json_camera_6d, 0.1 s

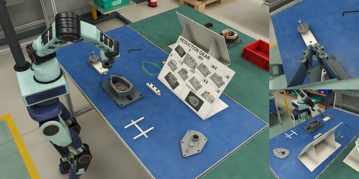R -169 -181 1565, -21 9 97, 95 -23 23, 11. Base. Camera 1057, -1 -74 -67
{"arm": {"position": [-0.169, -0.181, 1.565], "rotation": [-0.245, -0.969, 0.036, 0.946, -0.231, 0.226], "gripper": 0.011}, "base": [0.000, 0.000, 0.000]}

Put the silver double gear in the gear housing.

{"arm": {"position": [-0.141, -0.158, 1.524], "rotation": [-0.073, -0.995, 0.061, 0.996, -0.070, 0.061], "gripper": 0.000}, "base": [0.000, 0.000, 0.000]}
